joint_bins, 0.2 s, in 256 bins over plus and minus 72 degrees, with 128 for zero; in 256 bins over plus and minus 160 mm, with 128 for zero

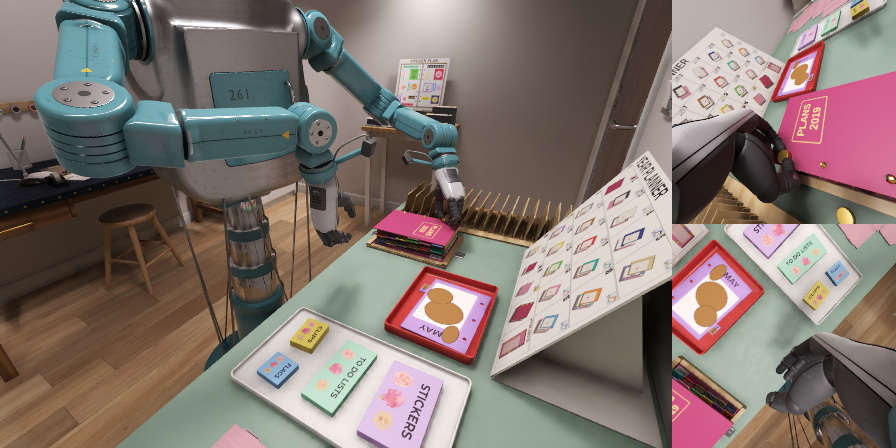R joints 67 26 -86 102 71 -74 154, 389 3 131, -15 77 -62, 12 -61 -79, 30, tips 15 24 125, 21 70 126, 4 69 126. L joints 20 50 -34 95 57 -47 -11, 462 292 50, 0 0 -100, -83 55 0, 5, tips 18 -32 106, 18 -60 107, 7 -44 67. Torso joints 388. Base. Camera 794 -447 427, -63 64 -44, 72 69 -2

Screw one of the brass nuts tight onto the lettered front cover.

128 128 128 128 128 128 128 80 128 128 128 128 128 128 128 128 128 144 129 114 112 165 120 74 0 128 128 128 128 128 128 128 128 127 128 128 128 128
